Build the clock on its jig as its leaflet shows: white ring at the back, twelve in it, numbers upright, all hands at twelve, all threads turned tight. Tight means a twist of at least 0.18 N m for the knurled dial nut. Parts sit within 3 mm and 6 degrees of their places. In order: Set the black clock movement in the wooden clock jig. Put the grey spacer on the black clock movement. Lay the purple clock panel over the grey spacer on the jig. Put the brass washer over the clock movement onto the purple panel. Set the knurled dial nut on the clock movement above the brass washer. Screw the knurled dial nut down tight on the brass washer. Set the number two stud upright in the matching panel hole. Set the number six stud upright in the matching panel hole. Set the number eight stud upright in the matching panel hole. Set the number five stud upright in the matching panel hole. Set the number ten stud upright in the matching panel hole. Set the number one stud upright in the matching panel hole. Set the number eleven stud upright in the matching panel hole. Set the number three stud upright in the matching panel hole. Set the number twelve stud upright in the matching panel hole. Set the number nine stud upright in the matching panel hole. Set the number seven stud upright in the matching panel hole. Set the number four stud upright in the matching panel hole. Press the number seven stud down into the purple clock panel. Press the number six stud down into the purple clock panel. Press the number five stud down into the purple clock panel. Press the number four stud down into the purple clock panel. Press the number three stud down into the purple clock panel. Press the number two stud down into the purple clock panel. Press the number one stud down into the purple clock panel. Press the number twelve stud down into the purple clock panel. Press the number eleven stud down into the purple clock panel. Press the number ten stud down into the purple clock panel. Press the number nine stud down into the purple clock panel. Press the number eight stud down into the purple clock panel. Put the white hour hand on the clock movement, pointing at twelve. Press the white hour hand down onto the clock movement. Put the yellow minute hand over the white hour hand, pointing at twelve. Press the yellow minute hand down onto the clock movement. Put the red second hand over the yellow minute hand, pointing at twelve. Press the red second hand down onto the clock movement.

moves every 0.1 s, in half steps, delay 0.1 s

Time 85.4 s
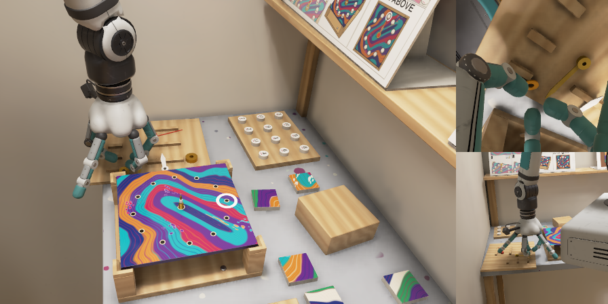C536 R455620400500600500599500487024t500480633i613463629m512517632r489517632l387463629e431464369

R502498492500482500500
R501498494
hold
hold
hold
R501510498500504500500
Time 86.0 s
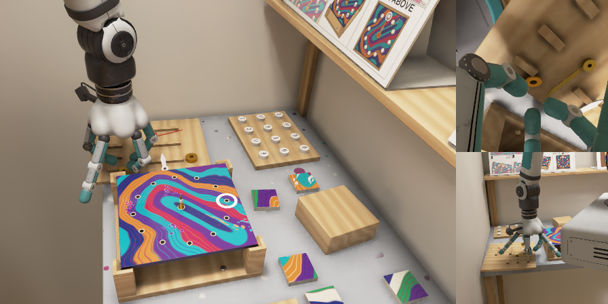C536 R456620399499600500600501497024t500480633i613463629m512517632r489517632l387463629e431463368

R503520499500510500500
R503524499500510500500
R503524499501506498500
R501522498501504498500
R498516499500502500500
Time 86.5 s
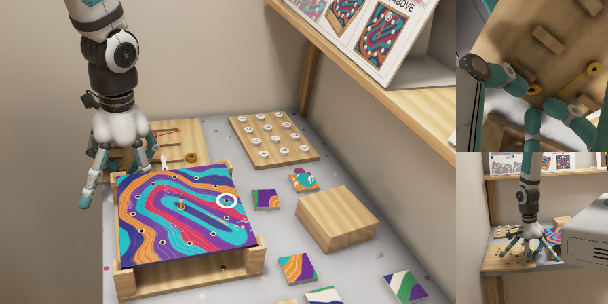C536 R456625399500600500600500491024t500480633i613463629m512517632r489517632l387463629e434467371

R501512498
R503510499t500497504
Rt500496505
Rt500496506
Rm499499500r500499500
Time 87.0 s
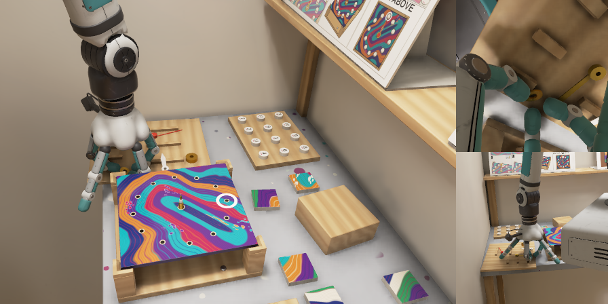C536 R456626399499600500599501490022t500482628i613463629m512517632r489517632l387463629e434468372

Rt500500504m498496500r502496500
hold
Rt500500504m497496500r503496500
Rt500500504m497496500r503496500
Rm497496500r503496500
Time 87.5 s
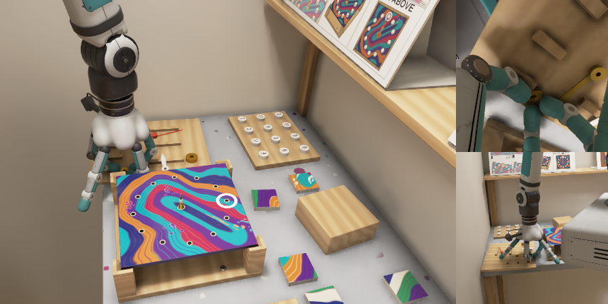C536 R456626399499600500599501490015t500484628i613463629m509512633r491513632l387463629e434468372

Rt500500504m497496500r503496500
Rt500495504m500500499r503496500
Rt500497503m499499498r501499498
Rt500499502i497501503m498497497r502498497l503501503
Ri494502505l506502505
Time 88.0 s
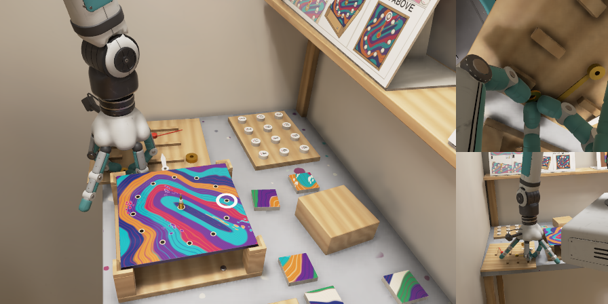C536 R456626399499600500599501490011t500484628i613463629m508510632r493510633l387463629e435468372

Ri493502506r501498498l507502506
Ri494502505l506502505
Ri494502505l506502505
Ri494502505l506502504
hold
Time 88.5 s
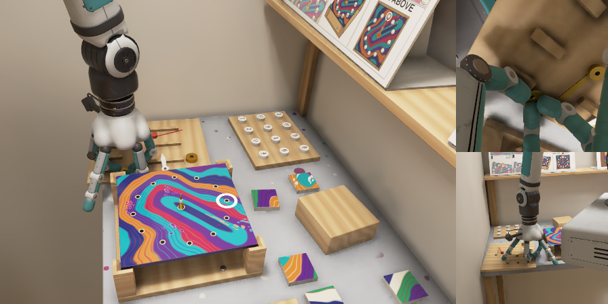C536 R456626399499600501599501490011t500484628i605466636m508510632r493509632l396466637e435468372

R501500498t500498504i498501501r501499499l501500501
R501490498i499500500m499498499l502501501
R502476496i501499499l501500500
R504460491498498499500t500500501i504499497m499500500l496499497
R519438474500494500500i506498495l492497494
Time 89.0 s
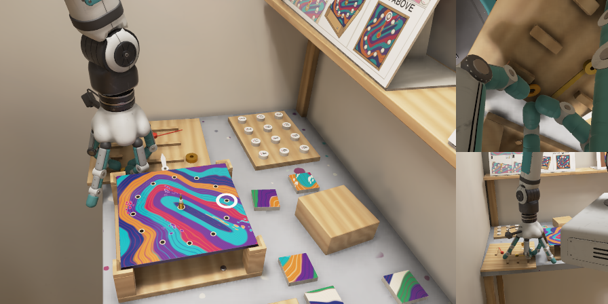C536 R456623399500600500600500490011t500482632i601467639m507509631r493509632l403468642e433466371

R538424452500488500500t500500501i512496490m499501501r501500501l485495488
R559434426500480500500t500504501m497498501r503497501
R573452411500476500500m497497501
R578462404498474499500t500505500i504499496m497496500r504495501
R570466416498476499500t500505500m495495501r505495501
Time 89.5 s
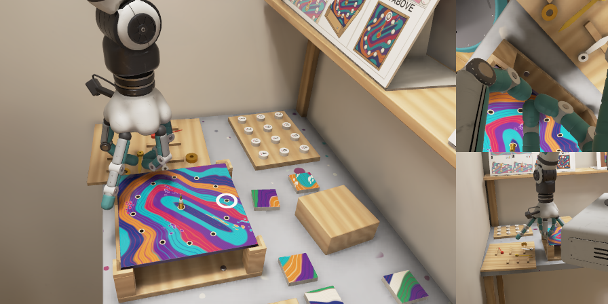C536 R470607382500600501600500506006t500486633i611464630m507507634r494507634l388463630e432455354

R540482453t500505500m495496501
R511494485t500505500
Rt500505500
Rt500501499m495498497r505498497
R499496497500500500500t500499499i503499498m497499497r503499497
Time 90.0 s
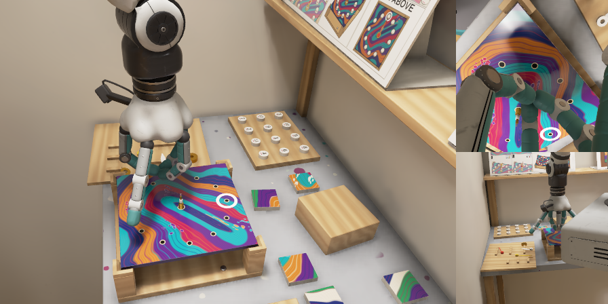C536 R477604374500600500599500514000t500492634i609464632m506504637r494504638l387463629e434453346

R499492497t500493500m502506498r498506498
R499488497t500487501i503499497m507513497r493514499
R500488500t500486500m508514499r492515497
R500490500498500499500t500491499m507510498
hold
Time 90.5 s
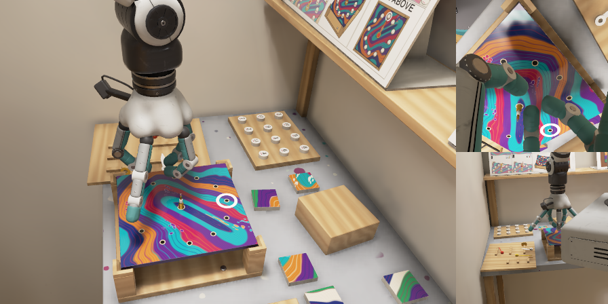C536 R477602374500600500599500514025t500478633i612463629m512516634r488516634l387463629e433452346

Rm501502499r499502499
Rm500501500
hold
Rt500503501i496501503m500500502r500500502l504502503
Rt500513505i477509517m499500510r501500510l518508514
Rt500530505i446521527m499500518r502501518l553522526
Rt500541498i427528522m499500517r502501517l572529522
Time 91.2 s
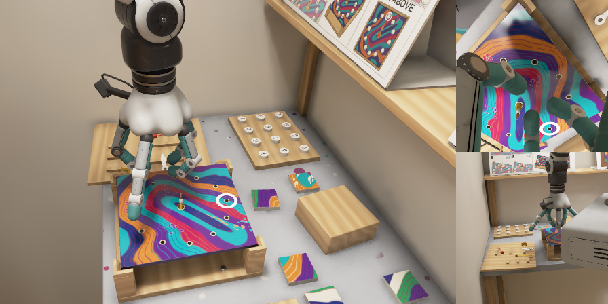C536 R478601374500600500599500514029t500481635i606466635m514520637r486520637l393466634e432452346

Rt500535492i435524510m499500511r502501511l566526511
hold
Rm499499502r501500502
Rt500501499i492503498m499499499r501499500l509503498
Rt500496503i487503490m496493492r504494492l508501492
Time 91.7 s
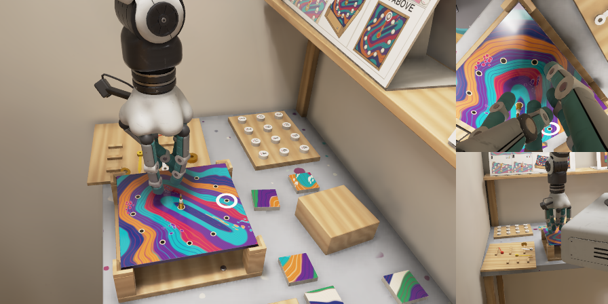C536 R478601374500600500599500514035t500524631i529495656m515522656r487523655l470497656e432452346

Rt500485511i494499476m498496475r504492476l507498477
Rt500482512i502496461m501500461r498498460l500494461
Rt500478513i509494467m506508463r494506462l494493466
Rt500481512r496509475
Rt500491505r498506491
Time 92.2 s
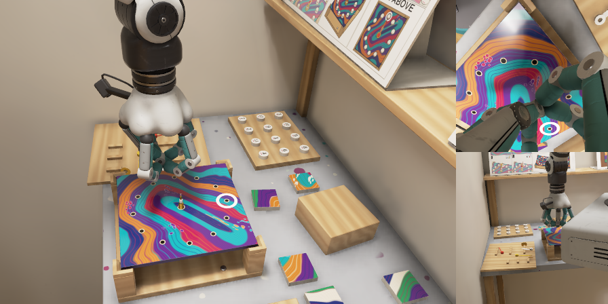C536 R478601374500600500599500514018t500510641i520494618m513516618r487515619l480494618e432452346

Rt500498501i504499497r498503498l497499497
Ri502499496l498500496
R494502504500492500500m500501500
R485506513500478500500
R472514531500458500500
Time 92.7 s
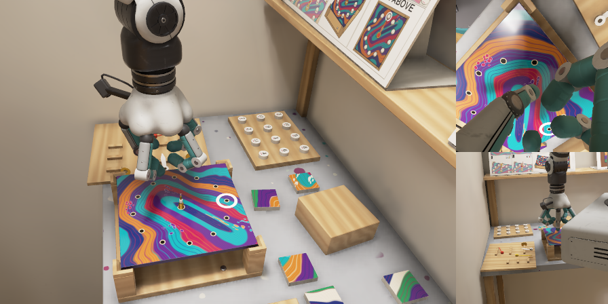C536 R477602374500600500599500516019t500500647i525491609m516521609r484522609l474492609e432452346

R456524550502434501500
R446532563502416501500
R442534568500408500500
R443534566500410500500
R444532562502414501500
